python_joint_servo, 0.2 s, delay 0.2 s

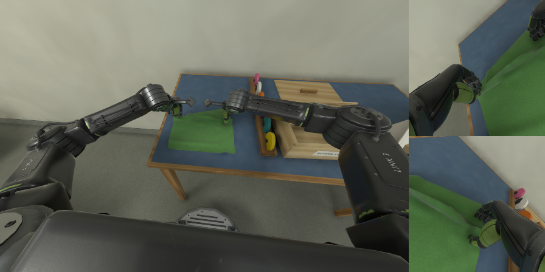R joints 80 22 -95 89 45 -68 75, 571 -42 17, 0 0 -100, 100 4 0, 49, tips 15 15 124, 21 79 125, 4 79 125, -13 80 122, -27 82 109. L joints 59 44 -62 112 37 -82 61, 525 177 57, 4 -2 -100, -100 -4 -4, 0, tips 16 -46 121, 22 -59 125, 4 -58 124, -13 -55 122, -28 -57 109. Torso joints 354. Base. Camera 96 9 513, 58 6 -81, 11 -99 0
right.servo_j([1.404, 0.392, -1.656, 1.555, 0.786, -1.194, 1.313])
right.gripper.move(0.049)
right.move_thumb(0.015, 0.015, 0.124)
right.move_index(0.021, 0.079, 0.125)
right.move_middle(0.004, 0.079, 0.125)
right.move_ring(-0.013, 0.080, 0.122)
right.move_little(-0.027, 0.082, 0.109)
left.servo_j([1.024, 0.775, -1.089, 1.947, 0.645, -1.430, 1.072])
left.gripper.move(0.000)
left.move_thumb(0.016, -0.046, 0.121)
left.move_index(0.022, -0.059, 0.125)
left.move_middle(0.004, -0.058, 0.124)
left.move_ring(-0.013, -0.055, 0.122)
left.move_little(-0.028, -0.057, 0.109)
torso.move(0.354)
base.move(0.000, 0.000, 0.000)

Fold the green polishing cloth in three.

right.servo_j([1.391, 0.388, -1.660, 1.543, 0.774, -1.183, 1.315])
right.gripper.move(0.050)
left.servo_j([1.024, 0.774, -1.089, 1.944, 0.646, -1.429, 1.071])
left.move_thumb(0.017, -0.055, 0.117)
left.move_index(0.020, -0.052, 0.123)
left.move_middle(0.004, -0.056, 0.123)
